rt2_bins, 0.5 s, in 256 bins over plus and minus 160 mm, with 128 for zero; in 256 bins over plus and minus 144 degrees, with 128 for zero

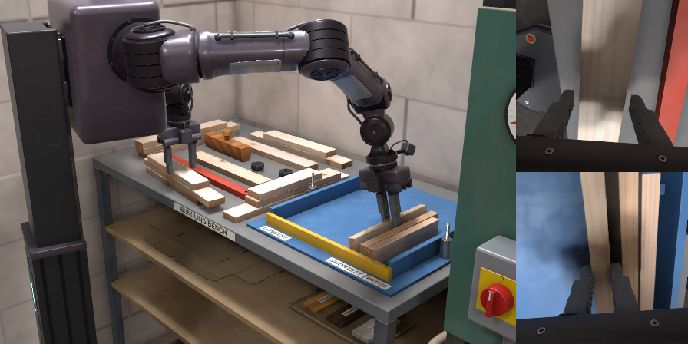R 584 -266 63, 8 -24 -97, 26 -93 25, 18. L 274 270 68, 0 0 -100, 99 15 -1, 59. Base. Camera -248 -1330 685, 40 84 -36, 90 -43 -1

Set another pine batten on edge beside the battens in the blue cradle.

0 124 125 126 128 128 128 177 127 128 119 128 128 128 210 128 128 128
